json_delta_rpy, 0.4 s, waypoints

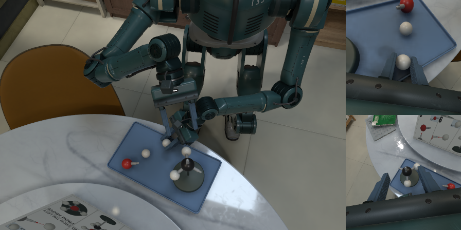R 482 -118 291, 66 24 -71, 34 -94 0, 60. L 425 -188 21, 37 -64 -68, -87 -50 -1, 29. Base. Camera 787 -62 967, -45 -11 -89, -12 99 -6

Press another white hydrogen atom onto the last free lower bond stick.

{"right": {"position": {"x": 0.0, "y": -0.1, "z": 0.0}}, "left": {"position": {"x": -10.2, "y": 4.6, "z": 11.9}, "rotation": {"roll": -1.0, "pitch": 1.1, "yaw": 0.2}, "grip": 0.00}, "base": {"forward": 0.1, "left": 0.1, "turn_left": 0.0}}
